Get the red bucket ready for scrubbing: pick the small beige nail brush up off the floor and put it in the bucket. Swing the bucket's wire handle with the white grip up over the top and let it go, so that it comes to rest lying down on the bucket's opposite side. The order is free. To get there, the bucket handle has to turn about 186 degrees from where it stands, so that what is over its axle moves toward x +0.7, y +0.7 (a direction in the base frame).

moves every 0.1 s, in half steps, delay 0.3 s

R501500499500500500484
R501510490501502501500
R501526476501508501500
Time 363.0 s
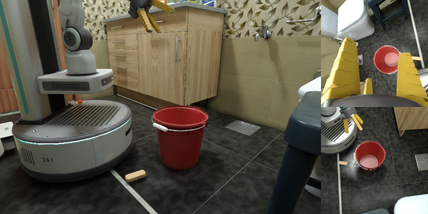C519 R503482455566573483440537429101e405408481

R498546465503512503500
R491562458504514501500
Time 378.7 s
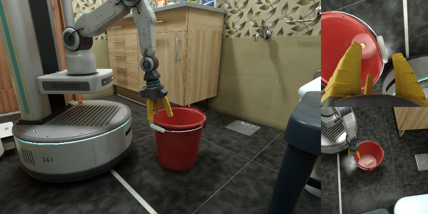C519 R499580449516598494429508430080e476454457

R507552496
R506544497
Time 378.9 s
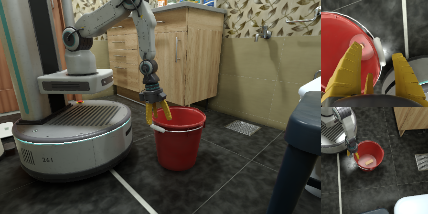C519 R499584447516598494428508431080e477457455

R507536498
R507530498
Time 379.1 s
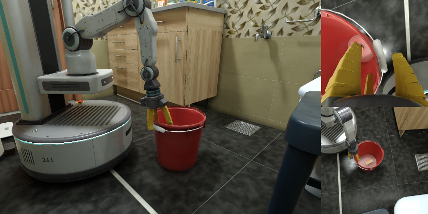C519 R500590447516599494428508431080e479463454

R504524499
R501512499
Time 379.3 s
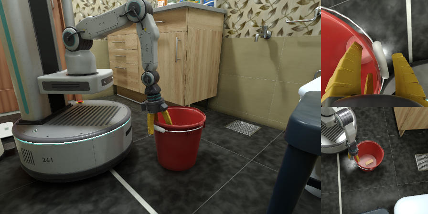C519 R501595446516599494428508431080e481468453

hold
hold
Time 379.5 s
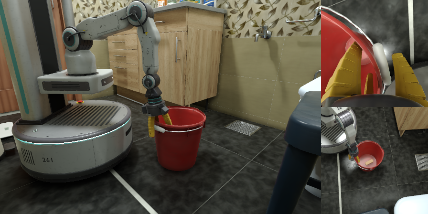C519 R501598446516599494428508431080e482471453

hold
R500500500500500500460
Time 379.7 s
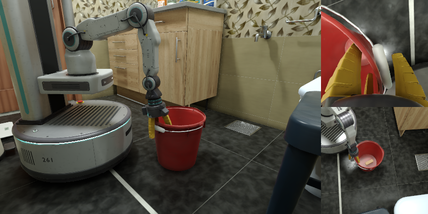C519 R502599446516598494428508431080e482473453

hold
hold
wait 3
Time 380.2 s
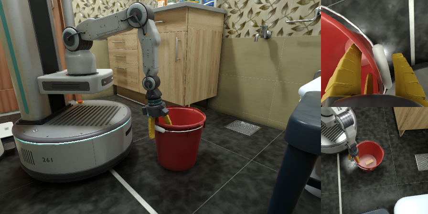C519 R502599446516598494428508431080e482473453

hold
hold
